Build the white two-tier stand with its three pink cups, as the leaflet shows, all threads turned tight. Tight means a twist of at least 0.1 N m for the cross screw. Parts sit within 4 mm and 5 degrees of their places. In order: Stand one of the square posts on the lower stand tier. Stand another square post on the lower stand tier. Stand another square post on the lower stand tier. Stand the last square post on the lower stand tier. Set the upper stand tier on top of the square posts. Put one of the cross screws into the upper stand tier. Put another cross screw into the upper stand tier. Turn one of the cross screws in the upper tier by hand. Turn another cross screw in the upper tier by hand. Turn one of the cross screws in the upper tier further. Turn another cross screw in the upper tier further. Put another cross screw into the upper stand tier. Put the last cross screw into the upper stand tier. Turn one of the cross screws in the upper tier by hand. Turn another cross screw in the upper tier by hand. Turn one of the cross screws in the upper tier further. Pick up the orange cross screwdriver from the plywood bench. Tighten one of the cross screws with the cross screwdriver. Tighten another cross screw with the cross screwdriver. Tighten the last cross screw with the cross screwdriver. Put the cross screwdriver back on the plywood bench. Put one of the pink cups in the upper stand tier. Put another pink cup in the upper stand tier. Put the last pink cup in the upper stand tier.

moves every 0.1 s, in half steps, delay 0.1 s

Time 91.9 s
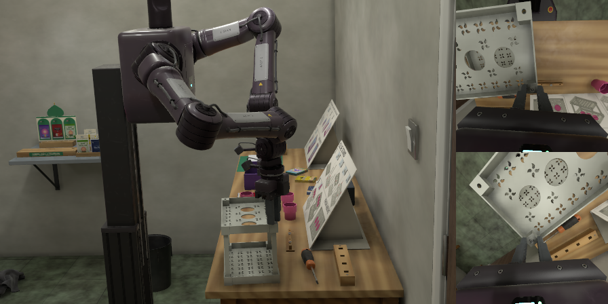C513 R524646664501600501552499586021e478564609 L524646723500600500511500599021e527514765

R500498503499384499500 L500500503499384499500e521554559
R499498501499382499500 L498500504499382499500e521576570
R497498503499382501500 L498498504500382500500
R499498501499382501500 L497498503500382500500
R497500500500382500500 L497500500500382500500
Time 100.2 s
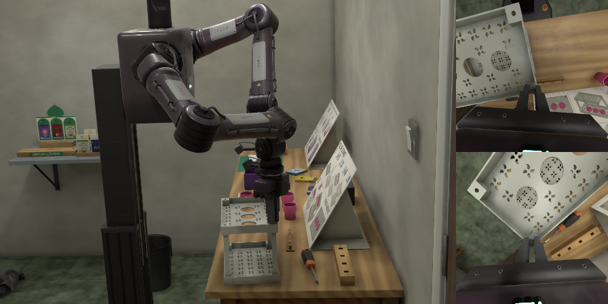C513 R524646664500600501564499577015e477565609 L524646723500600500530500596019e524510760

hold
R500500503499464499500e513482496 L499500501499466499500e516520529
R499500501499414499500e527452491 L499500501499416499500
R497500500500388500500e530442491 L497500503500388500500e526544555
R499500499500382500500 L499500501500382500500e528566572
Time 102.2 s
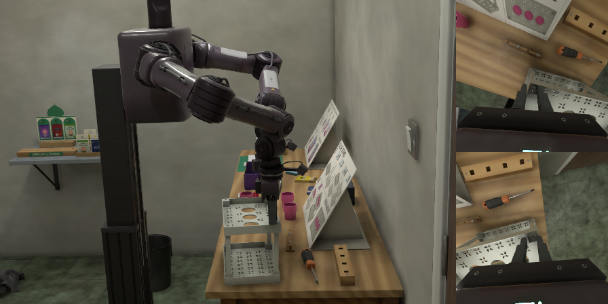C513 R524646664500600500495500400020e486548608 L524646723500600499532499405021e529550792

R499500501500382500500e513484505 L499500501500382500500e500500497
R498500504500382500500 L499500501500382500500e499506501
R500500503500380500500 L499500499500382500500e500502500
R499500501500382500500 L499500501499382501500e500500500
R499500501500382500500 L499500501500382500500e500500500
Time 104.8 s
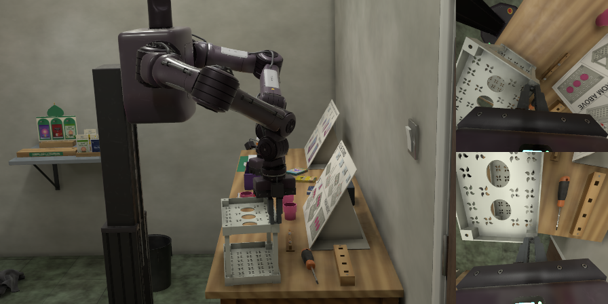C513 R525646662500600500600500505010e489542608 L524646722500600500591501542009e530549790

R499498501499616499500e499508501 L497500503499614499500e508464485
R499498501500616500500 L498500504501614499500
R499498501500616500500 L500498503501616499500
R499498501499616499500 L497498503500616500500e504464483
R499498501499616499500 L497500503499614499500
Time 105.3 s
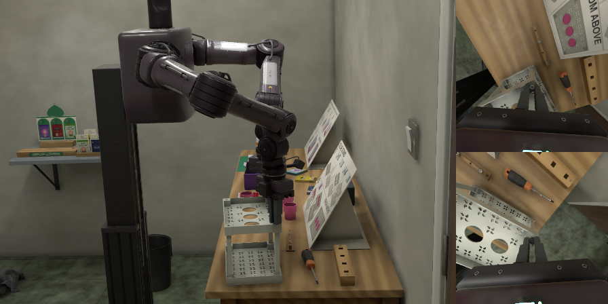C513 R525646663500600500550500414010e487545608 L524646721500600500579500439009e531539785

R499498501500614500500 L498500504499614499500
R499498501500614500500 L498498504500616500500e500460476
R497498500500616500500e499506501 L498498504500616500500
R497498500500616500500 L497498503500616497500e498478480
R499498499500616500500 L497498503500614497500e500496497
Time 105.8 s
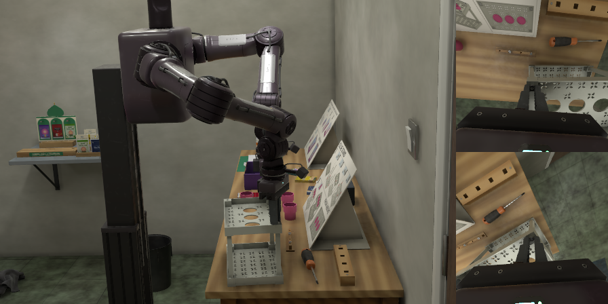C513 R525646663500600501446501416010e485549607 L524646722500600500481500402009e531529779

R499498501499616501500 L496500504500614500500e500500500
R499498501499616501500 L498500504500616500500e500498500
R499498501499616501500 L497500503500616500500e500500497
R499498501500614500500 L497500503500614500500e500500500
R497498503499614499500 L496500501500616500500e500506500
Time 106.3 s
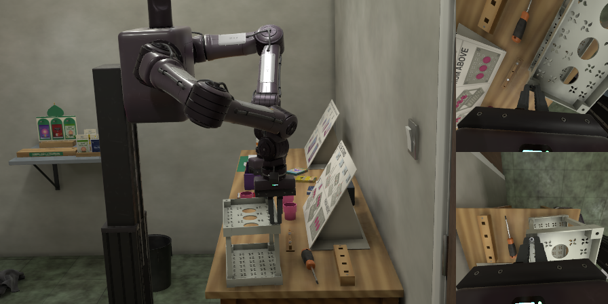C513 R526646662500600500400500509010e484551607 L524646722500600500404500471010e531528778

R496498504500616500500 L496500501500616500500e500504500
R498498504500616500500 L497498500500616500500e500498497
R497498503500616500500 L499500501500616500500e500502497
R500498503500616500500 L499500501500616500500
R497498503500616500500 L497498503500616500500
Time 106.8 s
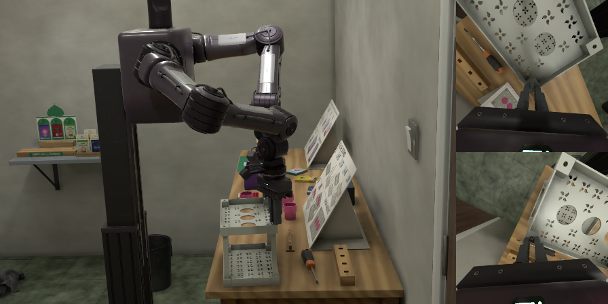C513 R526646662500600500453500588010e483554607 L524646722500600500423500564010e531528778

R497498503501610499500 L497498503500610500500
R497498503501584499500 L499498501499584499500
R497498506500556500500 L497498500497556500500
R498498507500544500500 L497498500499544501500
R498498504500540500500e504498502 L498500504500542500500e491478473
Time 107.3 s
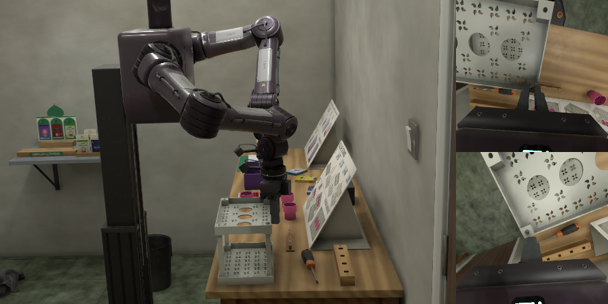C513 R525646662500600500540500591000e481557608 L524646722500600499503501600010e530521772

R499498501500530500500 L499500501500532500500e486468461
R499498501500514500500
hold
hold
R500498503500500500521 L498500504500500500511
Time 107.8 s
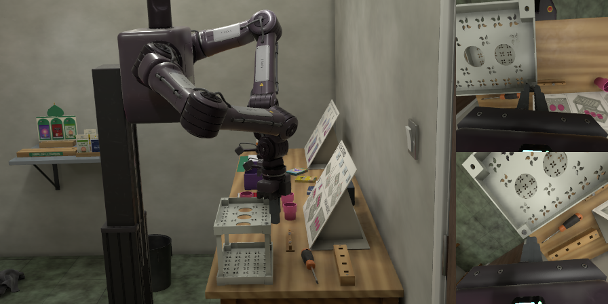C513 R525646662500600500556500583000e481557608 L524646721499600500521500598009e528516766

hold
hold
hold
R497498503
hold
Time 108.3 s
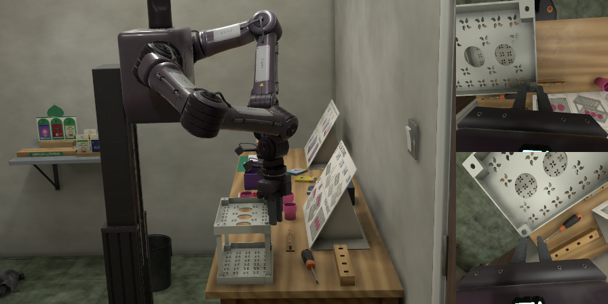C513 R526646662500600500556500583021e481557608 L524646722499600500521500598020e528516766

hold
L499498501
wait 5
R497488503 L497490503
R499474501 L497476503
R504462502499478496500e509470495 L504468507500480500500
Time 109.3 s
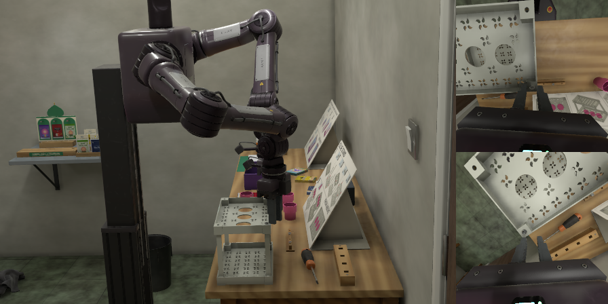C513 R526644663500600500556500583021e481556608 L524645722499600500521500598020e528515766

R508458500498448491500e505464490 L508470515500452500500
R513464499496426487500 L513484520500426500500
R516476499492414485500 L517500525500410500500
R518484499491410484500 L519510526500402500500
R517486498489410485500 L520512525500400500500e514556560
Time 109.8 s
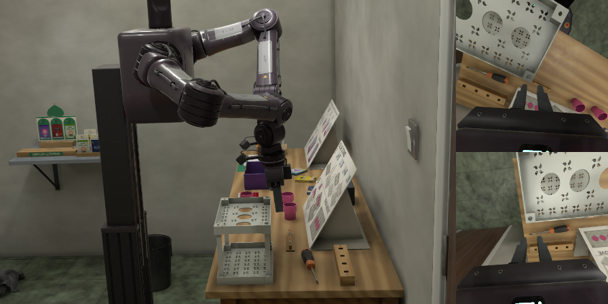C513 R529636662511599499500501600021e480550605 L527641726499600500462500592020e529515776

R517486498484410485500 L519512523500402500500
R517486498481410485500 L516514523500402500500e505564553
R516484499481410485500e490484492 L513518520500400500500e505562547
R517484498478410485500e488486492 L512520522500400500500e500552535
R517484498474412483500e485494492 L512522519501402499500
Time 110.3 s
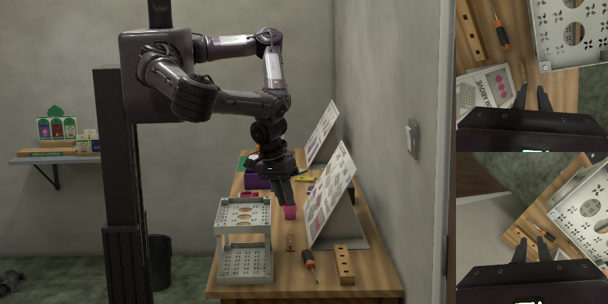C513 R534633661524597499431518571021e477546603 L532645731499600500405499532020e531530791

R516486499472412485500 L509526516500402500500
R517484498468414486500 L509526513500400500500
R517484498465414486500 L509528513500400500500
R517484501464416484500 L508530512500402500500
R516482499461416484500 L507530513500402500500
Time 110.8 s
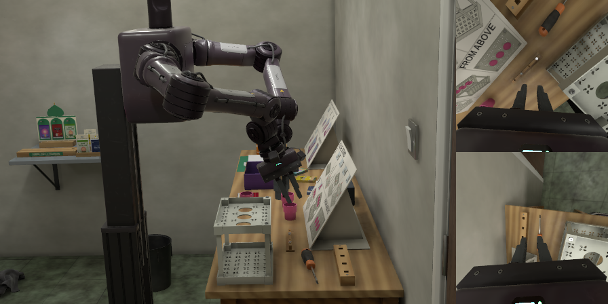C513 R540628660540592498410539482021e473545601 L536653735499600500425499434020e530542797

R516482499458418484500 L507528513500400500500
R517484498457420485500 L507528513500400500500
R516484499452420487500 L508530512501402499500e488538505
R517484498451422485500 L508530512501402499500e488534505
R517484498452428487500 L508528512500400500500e485536508
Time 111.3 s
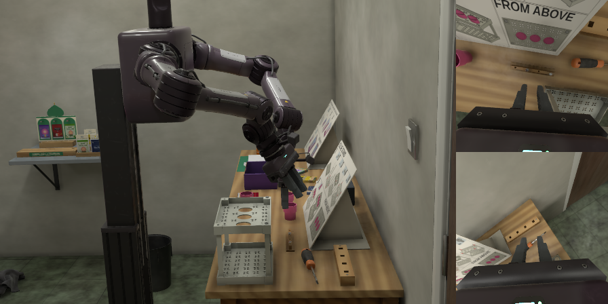C513 R545624659554584498458525413021e468543599 L538661738500600500510500400020e526554801

R514484498455436487500 L508528512500400500500e483538511
R507490502469456490500 L507530513500402500500e483538508
R500496503486482497500 L507530513500402500500e481538506
L508534512500402500500e480538502
L507542513500404500500e479540498
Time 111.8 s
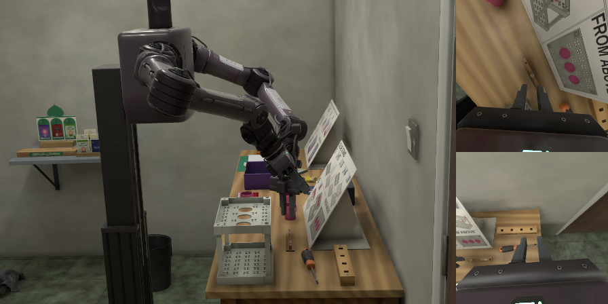C513 R548622658561579498497500400021e465542598 L541670741499600500587501450020e522565804

L504544510501430499500
L503536506500464497500
L500522503499486499500
hold
hold
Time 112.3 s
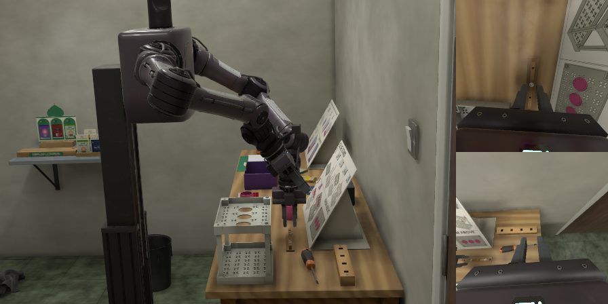C513 R548622658561579498496500400021e465541598 L542679743500600500600500492020e517572803

hold
L499508501
L497516500
L496520501
L496520501501500499500
L497518503
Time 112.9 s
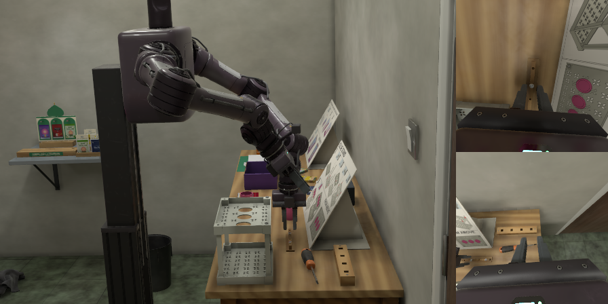C513 R548622658561579498496500400021e465541598 L542682742500600500600500492020e517574802

L499512501
L499506501
hold
hold
L497498503500500500479
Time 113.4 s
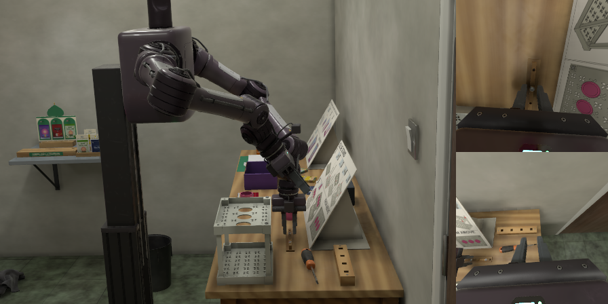C513 R548622658561579498496500400021e465541598 L542685742500600501600500492020e516575800

hold
L500500503
hold
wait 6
R498500504
R502506514500500503500
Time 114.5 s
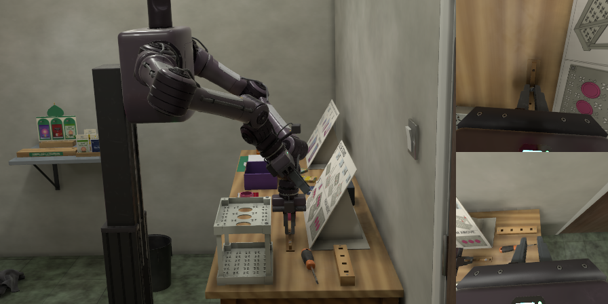C513 R548622658561579498496500400021e465541598 L542685742500600501600500492010e516575800

R506518527501500507500
R512536551501500513500e582518531 L499498501
R518554570501500518500
R522560580502500523500
R518564584502502526500 L499498501
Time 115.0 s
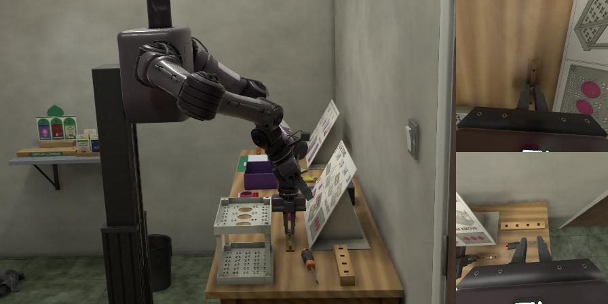C513 R551630668553585498496500400021e481546604 L542685742500600501600500492010e516575800

R510562585500502524500 L497486503
R502564588500502524500 L497470503
R492564586500502524500 L494456511500494500500
R483564586500500524500 L488448522500486500500
R475564585500500524500 L484448536500476500500
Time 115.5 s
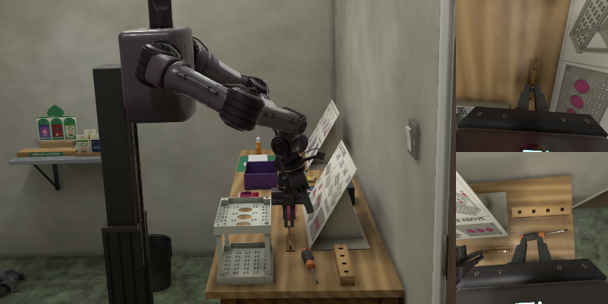C513 R554649691531595499494500400021e503558627 L541680743500600500600500494010e517573803

R468562584502502523500 L481454547500468500500
R462562580502502523500 L478456553500464500500e485480555
R460562578502502523500 L477456551499464501500
R462562570502500520500 L478456550500464500500
R468560557502500517500 L477456549501464501500
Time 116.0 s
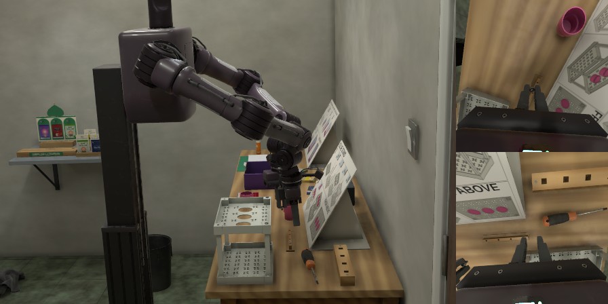C513 R545667714509600499493500400021e510569652 L537667756500600500597500523010e512568819

R480548532501500510500 L477456549501466501500
R491534511 L479456549500466500500
R497518500 L478456547500464500500
L477456549501464501500
L477456549501464501500
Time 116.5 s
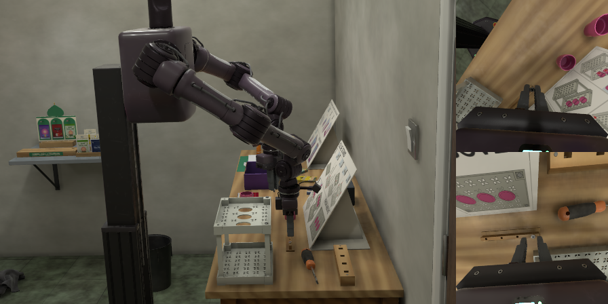C513 R541679723500600500493500400021e509575664 L531655770500600500584500554010e504561834

L478456550500464500500
L478456550500466500500
L478458547500466500500
L484466536500472500500
R497498497 L486476523500482500500
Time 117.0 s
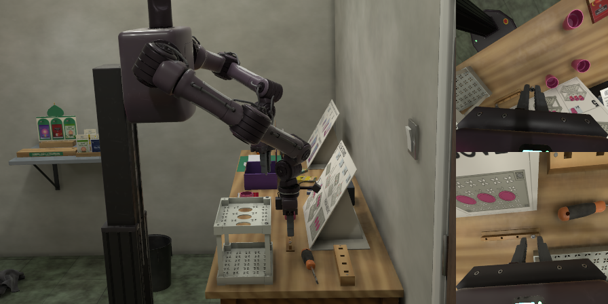C513 R541679723501600500493500400021e509575664 L525642785500600500559500581010e493553846

L494486511500492500500
hold
L499500499501500501500
hold
hold
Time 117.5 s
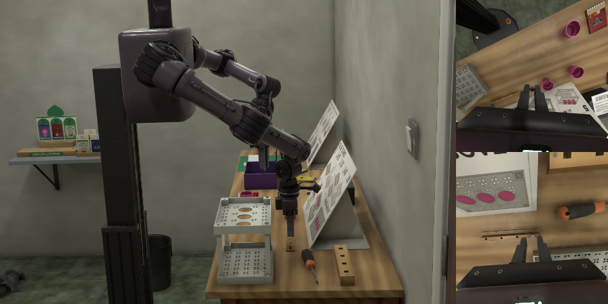C513 R541679723501600500493500400021e509575664 L524640787500600500554500584010e490550848

hold
hold
R497498497 L496498496
R496498496 L496498493
L497498494
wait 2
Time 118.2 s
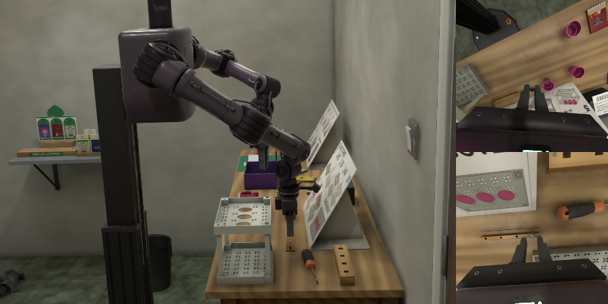C513 R541678722501600500493500400021e509575663 L524640786500600500554500584010e490551848

R500508497
R500518497
R497522497
R497522497
R499518499
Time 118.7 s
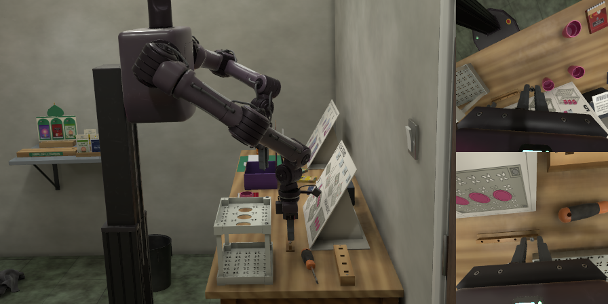C513 R541682722500600500493500400021e509576665 L524640787500600500554500584010e490550848

R499514499500500500479
R497508497
hold
hold
hold
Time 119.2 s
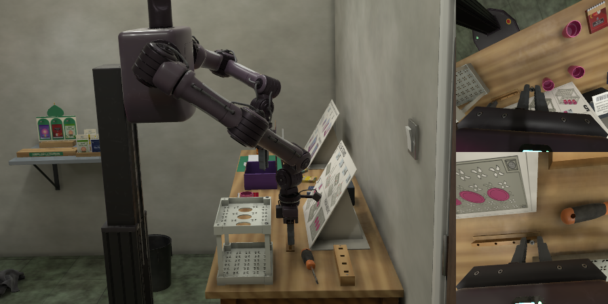C513 R541685722500600500493500400020e508578667 L524640787500600500554500584010e490550848

hold
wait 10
R499496499
R499484499
R497470497
R499454493
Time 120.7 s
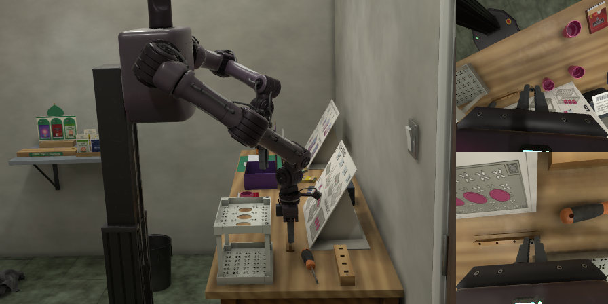C513 R541684722500600500493500400010e508577666 L524640787500600500554500584010e490550848

R502442485e517472474
R506428468
R508418455 L497498497
R507414448500496503500 L498496486e513496496
R504416445500488503500e511446447 L496494471e526496487
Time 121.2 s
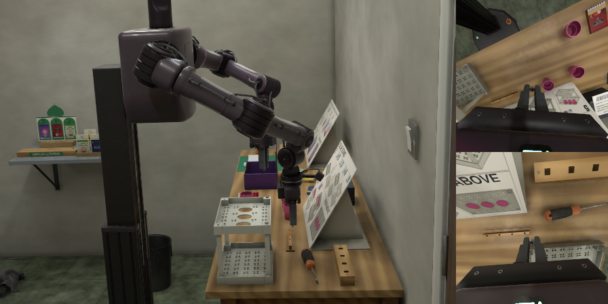C513 R543665715501600500494500400010e511569655 L524640786500600500554500584010e490551848

R496418439500466500500e515422443 L494492449e544500474
R482426435500444500500e508414438 L490492427e564500460
R467440435499424501500 L491490413e579496444
R460452439500410503500 L490486406500500500500e585484430
R456464446500406503500 L489486405e586472419
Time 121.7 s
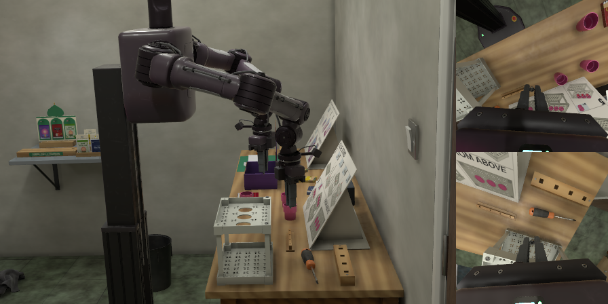C513 R539645698500600500542500409010e512551637 L523638769500600500554500584009e504550839

R455474451500404500500 L490488406e580466410
R455480454500404500500 L490488406e574456403
R454480455500404500500 L490488409e563454397
R454480455500404500500 L491488413e545476407
R454480455499404501500 L491490422e529498422
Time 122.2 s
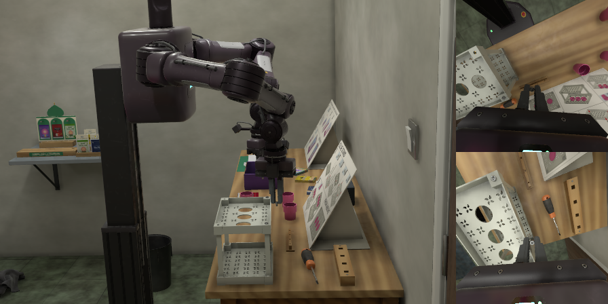C513 R527639685501600500597499478010e505541623 L521635743500600501554500584009e525540813

R452478457499404501500 L493492444e517504444
R455480460500408503500 L494494467e509502465
R465484470500424503500 L496496487
R475488479500446500500 L499498499
R486494491500472500500
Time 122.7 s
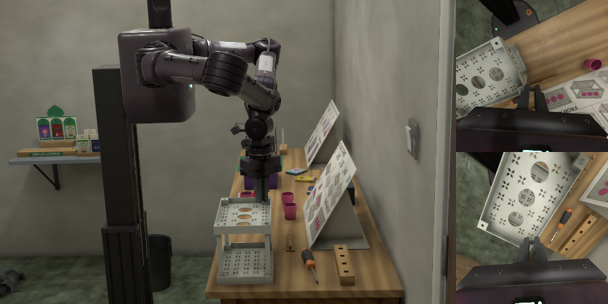C513 R516634674500600500584500555010e495534612 L520633732500600500554500584009e529539800

hold
hold
hold
R499498501
L496498504
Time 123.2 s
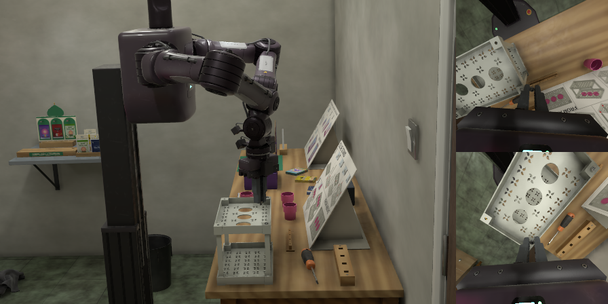C513 R516634674499600500579500561010e493533611 L520634732500600500554500584009e529539800

R498498504 L497500506
hold
hold
hold
L499498501 B496499500
B485495500
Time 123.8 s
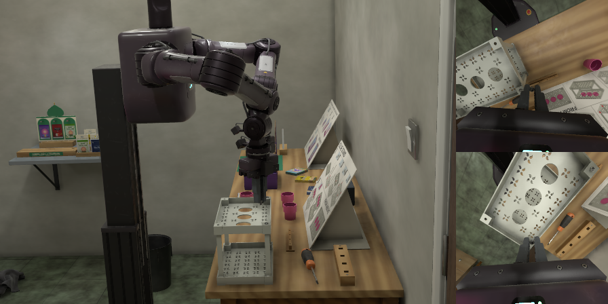C513 R516633674499600500579500561010e493533611 L520634732500600500554500584009e529539800

B470489500
B458485500
R485494495500500497500 B452483500
B452484499
R500500500 B460486499
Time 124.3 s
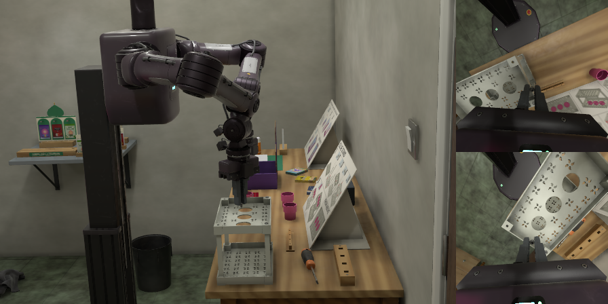C513 R498633670500600500579500561010e475533606 L502633728500600500554500584009e512539796

B473491500
B488496501
hold
hold
hold
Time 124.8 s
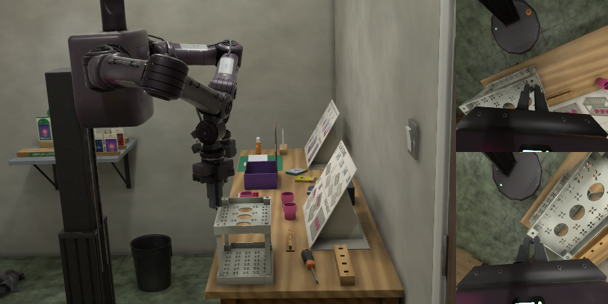C513 R485633666500600500579500561010e463533604 L489633725500600500554500584009e499539793

hold
hold
hold
hold
hold
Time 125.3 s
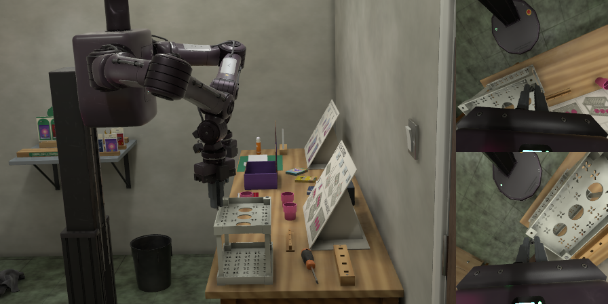C513 R485633666500600500579500561010e463533603 L489633724500600500554500584009e499539792

hold
R499512501500492500500 L499512501500494500500
R494526500500482500500 L496526501500486500500
R494536500499474499500 L494536500499482499500
R496540501499472499500 L494540500499480499500
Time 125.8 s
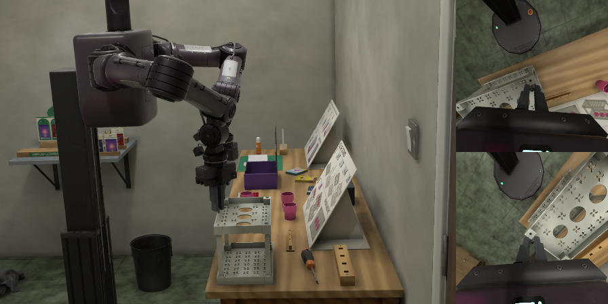C513 R485636666499600500575500566010e463535604 L490637725499600500550500587009e499541792

R497532503500480500500 L499534501500486500500
R499522501501490499500 L500524503500492500500
R497516500 L499516501
R497512500 L496512501
L497514503
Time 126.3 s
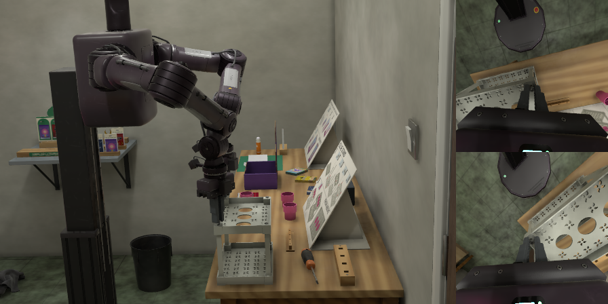C513 R485644666501600500564499577010e465538605 L490644724500600500540500592009e498546791

R499508501
hold
hold
R500500500 L497506503
R500496500 L497500503
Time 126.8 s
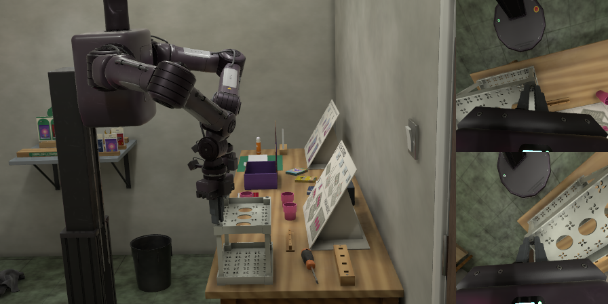C513 R485645666501600500564499577010e465538605 L489644724500600500540500592009e498547791

R500490500 L497492503
R499486501 L497488503
L496488501
L496494501
hold
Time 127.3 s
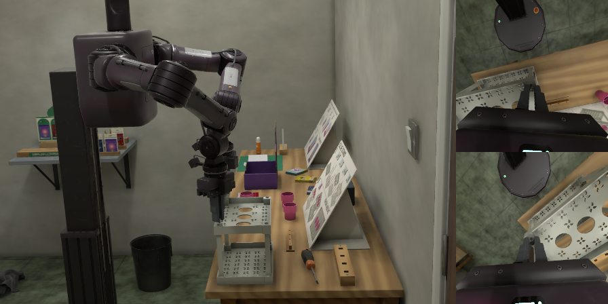C513 R485643666500600500564499577010e464538604 L490643724500600500540500592009e498546792

hold
hold
hold
R496502501 L496502501
R493504501 L493506498
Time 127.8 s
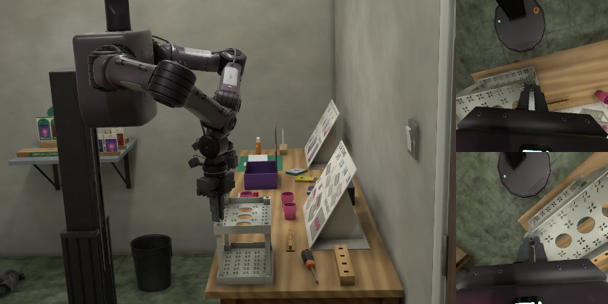C513 R485643666500600500564499577010e464538604 L490642724500600500540500592009e498546792

R493508501 L494508500
R496510501 L496510501
R499508501 L499510501
R500508500 L500510503
hold
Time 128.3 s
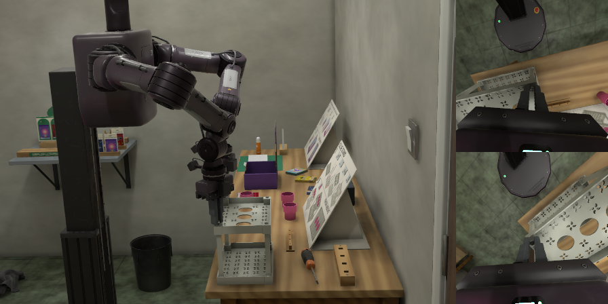C513 R485645666501600500564499577010e464539605 L489645724500600500540500592009e498547791

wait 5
R497502503
hold
hold
hold
R499502501500548500500 L499502501500548500500e506480492
